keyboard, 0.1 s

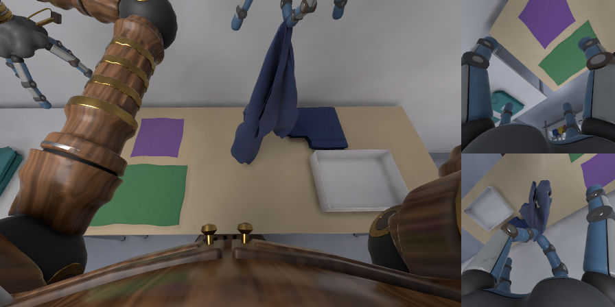R 132 225 459, 0 100 0, -21 0 98, 0, tips 0 -11 173, 122 0 175, 1 9 172, -116 0 177. L -566 429 505, 0 100 0, 100 0 3, 195, tips 0 110 179, 110 0 179, 0 -110 179, -110 0 179. Base. Camera 1704, 0 89 46, 100 0 0

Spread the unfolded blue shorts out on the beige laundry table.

-
